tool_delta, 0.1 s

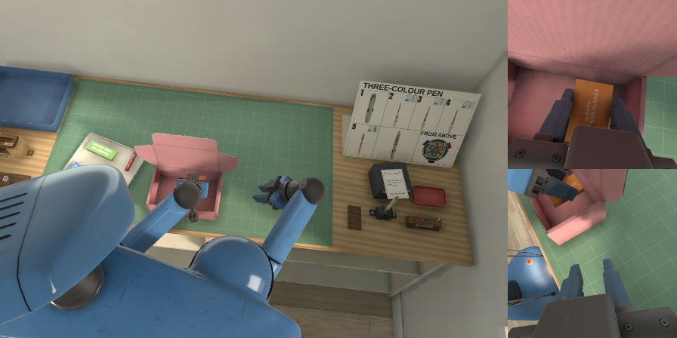R 97 1226 573, -57 77 29, 46 0 89, 30. L -113 1288 637, 5 80 59, 100 0 -9, 51. Base. Camera 1381, 5 88 47, 100 -6 0

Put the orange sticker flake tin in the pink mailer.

R500500500 L482500530500500500490 B500500500
